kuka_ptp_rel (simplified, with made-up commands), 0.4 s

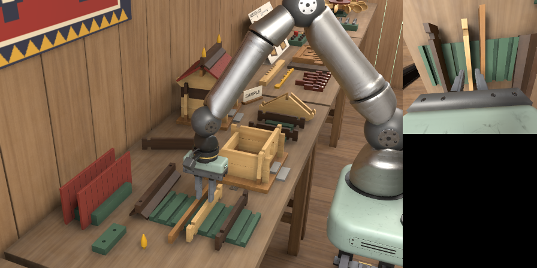R joints -4 34 24 115 -23 35 -47, 465 181 79, 0 0 -100, 100 -1 0, 24. Torso joints 532. Base. Camera 78 1155 787, 34 -83 -45, -92 -38 1

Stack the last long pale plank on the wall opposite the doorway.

PTP_REL {A1 -1.66, A2 3.12, A3 -2.20, A4 0.51, A5 -2.03, A6 -3.70, A7 1.69}
